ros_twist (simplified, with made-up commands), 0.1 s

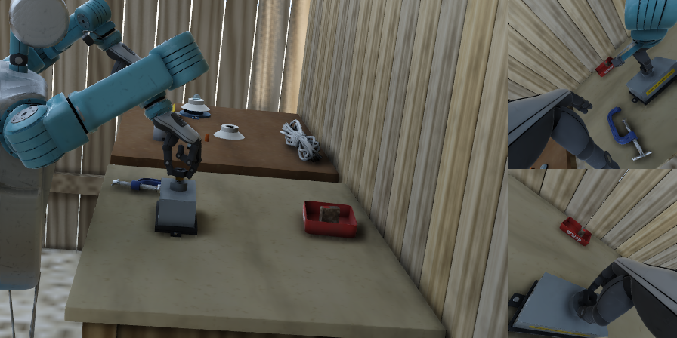R 463 -49 999, 0 0 -100, 74 -68 0, 18, tips 15 23 124, 15 66 125, 7 45 62. L 419 209 1113, 0 0 -100, -93 36 0, 96, tips 15 13 123, 21 -105 124, 4 -106 126. Camera -271 -1765 1511, 46 85 -25, 89 -44 11

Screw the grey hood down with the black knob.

right_twist: {linear: {x: -0.009, y: -0.004, z: -0.007}, angular: {x: 0.03, y: -0.01, z: -1.78}}
right_gripper: {position: 0.003}
right_thumb: {thumb_x: 0.000, thumb_y: 0.000, thumb_z: 0.000}
right_index: {index_x: 0.000, index_y: 0.000, index_z: 0.000}
right_middle: {middle_x: 0.000, middle_y: 0.000, middle_z: 0.000}
left_twist: {linear: {x: 0.000, y: 0.001, z: 0.000}, angular: {x: 0.00, y: 0.00, z: 0.00}}
left_gripper: {position: 0.096}
left_thumb: {thumb_x: 0.000, thumb_y: 0.000, thumb_z: 0.000}
left_index: {index_x: 0.000, index_y: 0.000, index_z: 0.000}
left_middle: {middle_x: 0.000, middle_y: 0.000, middle_z: 0.000}
